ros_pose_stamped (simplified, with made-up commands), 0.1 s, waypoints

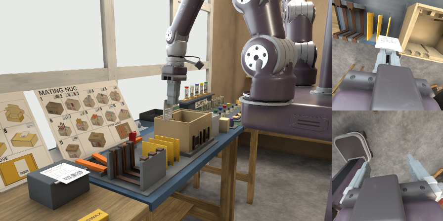R 183 -526 145, 0 0 -100, 0 -100 0, 94. L 396 123 219, 2 8 -100, 8 -99 -8, 13. Base. Camera -121 855 379, 58 -78 -21, -80 -60 -1
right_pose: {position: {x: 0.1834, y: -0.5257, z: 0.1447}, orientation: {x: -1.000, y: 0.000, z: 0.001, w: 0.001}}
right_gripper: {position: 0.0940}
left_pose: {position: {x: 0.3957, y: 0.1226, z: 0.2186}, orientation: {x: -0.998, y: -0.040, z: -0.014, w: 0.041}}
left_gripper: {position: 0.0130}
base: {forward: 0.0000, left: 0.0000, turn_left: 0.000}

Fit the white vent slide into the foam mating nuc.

right_pose: {position: {x: 0.1831, y: -0.5253, z: 0.1449}, orientation: {x: -1.000, y: 0.000, z: 0.000, w: 0.001}}
left_pose: {position: {x: 0.3739, y: 0.0888, z: 0.2406}, orientation: {x: -0.998, y: -0.040, z: -0.008, w: 0.040}}
left_gripper: {position: 0.0000}
base: {forward: -0.0005, left: 0.0002, turn_left: -0.001}
